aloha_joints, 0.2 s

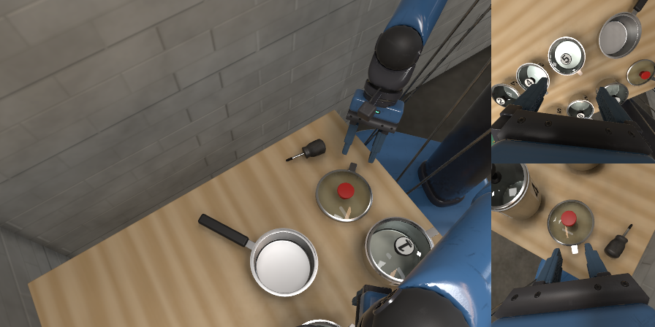R joints -48 -12 96 5 -55 170, 326 79 66, 28 41 -87, 83 -56 0, 44. L joints 28 16 99 0 -114 129, 472 425 231, 2 1 -100, -39 -92 -2, 94. Torso joints 845. Camera 585 408 814, -3 -43 -90, -98 20 -7
[0.492, 0.282, 1.733, 0.003, -1.990, 2.251, 1.00, -0.834, -0.209, 1.684, 0.087, -0.958, 2.966, 0.47, 0.845]

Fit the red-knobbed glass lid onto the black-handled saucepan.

[0.492, 0.282, 1.732, 0.003, -1.989, 2.251, 1.00, -0.834, -0.180, 1.591, 0.091, -0.894, 2.959, 0.47, 0.845]
